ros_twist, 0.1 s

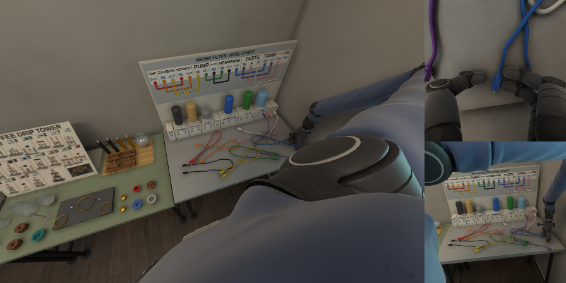R 311 -938 5, -1 -3 -100, 85 -52 0, 28, tips 0 -27 160, 15 24 160, -15 23 160. Base. Head -34 52. Camera 114 -54 904, 51 -35 -79, -57 -82 -1

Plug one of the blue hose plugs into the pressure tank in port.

twist: {linear: {x: 0.000, y: 0.000, z: 0.000}, angular: {x: 0.00, y: 0.00, z: 0.00}}
gripper: {position: 0.026}
thumb: {thumb_x: 0.000, thumb_y: 0.018, thumb_z: -0.022}
index: {index_x: 0.000, index_y: 0.000, index_z: 0.000}
middle: {middle_x: 0.000, middle_y: 0.000, middle_z: 0.000}
cmd_vel: {linear: {x: 0.000, y: 0.000}, angular: {z: 0.00}}
head: {pan: 0.00, tilt: 0.00}
